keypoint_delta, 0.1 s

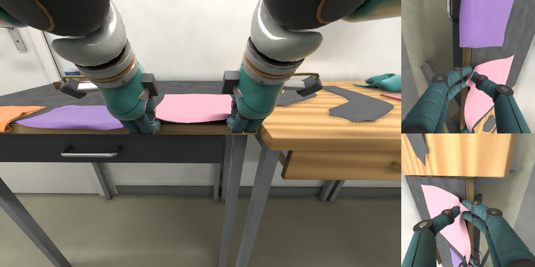R 73 133 294, -3 77 64, 1 64 -77, 0, tips 0 -21 144, 12 -4 145, -12 -4 144. L -103 136 299, 0 77 64, 0 -64 77, 0, tips 0 11 146, 12 -1 146, -12 -1 146. Base. Head 0 29. Camera 944, 0 48 88, 100 0 0

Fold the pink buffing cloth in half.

R500499499500502497500496504t500502500i500499500m500500500 L500498499500500500500500500t500493497i500504498m500502499 B500500500 E500500
